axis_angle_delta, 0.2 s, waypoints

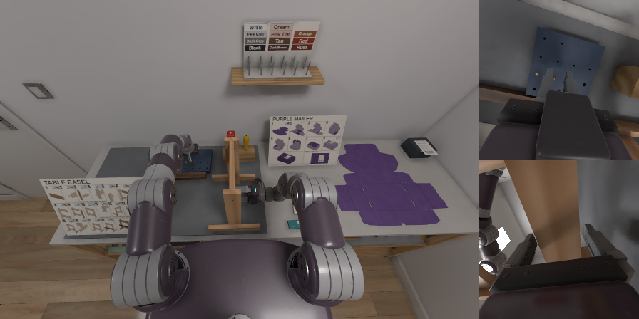R 415 23 107, 0 100 0, 0 0 -100, 94. L 677 252 95, 38 4 -93, 8 -100 -1, 24. Base. Head -1 53. Camera 18 -1 922, 60 -1 -80, -2 -100 0

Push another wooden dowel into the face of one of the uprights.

right position: 0.0 -1.0 0.0; rotation: -0.44 -0.10 0.89 0.3; gripper: 9.4
left position: -0.4 0.6 -1.0; rotation: -0.03 0.00 1.00 1.4; gripper: 2.2
base: 0.0 0.0 0.0
